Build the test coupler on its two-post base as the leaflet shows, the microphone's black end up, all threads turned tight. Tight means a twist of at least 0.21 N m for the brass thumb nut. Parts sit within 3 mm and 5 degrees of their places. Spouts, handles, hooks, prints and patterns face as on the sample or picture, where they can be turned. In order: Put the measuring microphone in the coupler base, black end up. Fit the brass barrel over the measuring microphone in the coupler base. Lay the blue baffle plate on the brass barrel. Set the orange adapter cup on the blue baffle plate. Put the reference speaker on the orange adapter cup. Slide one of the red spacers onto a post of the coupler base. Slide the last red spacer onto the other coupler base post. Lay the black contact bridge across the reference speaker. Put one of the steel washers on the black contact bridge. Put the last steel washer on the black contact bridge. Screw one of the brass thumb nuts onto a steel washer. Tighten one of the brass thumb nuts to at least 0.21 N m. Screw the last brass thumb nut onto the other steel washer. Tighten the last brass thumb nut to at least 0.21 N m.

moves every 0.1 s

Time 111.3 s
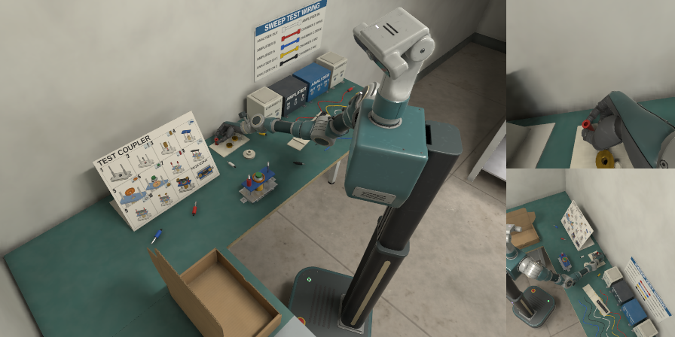C546 R462764561429558460450499587005t515532624i516559625m507544568r490540560l479540554e574714513

R506482493
R516479483500499500500m500500497r500501498l500501498
R527480473500498500500
R533480466500497500500
R534479463499496500500m500501498r499501499l500500499
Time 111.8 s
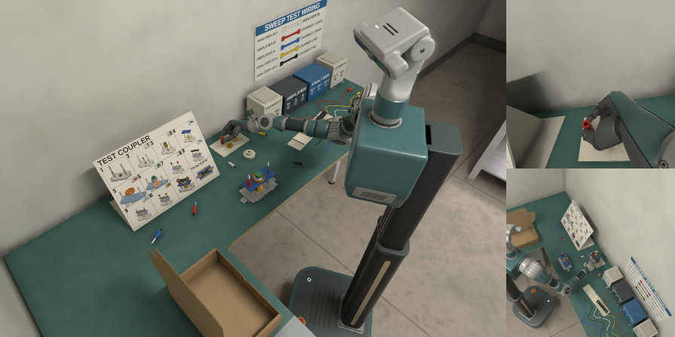C546 R472755551430558459448499586005t515532624i516559625m507544564r490541557l478542552e593716515

R533479463499495500500
R533480463499494500500
R533480463500494501500
R534479463500495501500
R534479463499495500500
